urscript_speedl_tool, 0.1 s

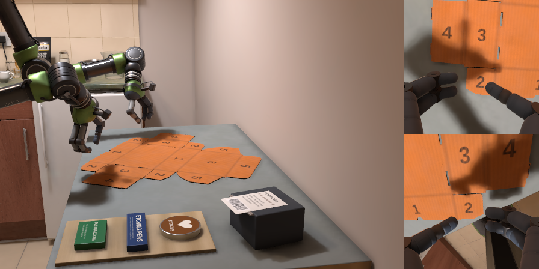R -325 378 1203, 4 99 13, -33 14 -94, 40, tips 0 -29 129, 12 28 130, -12 28 130. L -214 377 1521, 26 96 -10, -35 0 -94, 40, tips 0 29 130, 12 -28 130, -12 -28 130. Base. Camera 444, 0 27 96, 100 0 0

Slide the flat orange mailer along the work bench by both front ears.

speedl(in_tool([0.000, 0.000, 0.000, 0.00, 0.00, 0.00]), a=5) # right
rq_move(174) # right
set_thumb([0.000, 0.000, 0.000]) # right
set_index([0.000, 0.000, 0.000]) # right
set_middle([0.000, 0.000, 0.000]) # right
speedl(in_tool([0.000, 0.000, 0.000, 0.00, 0.00, 0.00]), a=5) # left
rq_move(173) # left
set_thumb([0.000, 0.000, 0.000]) # left
set_index([0.000, 0.000, 0.000]) # left
set_middle([0.000, 0.000, 0.000]) # left
set_base([0.000, 0.000, 0.00])
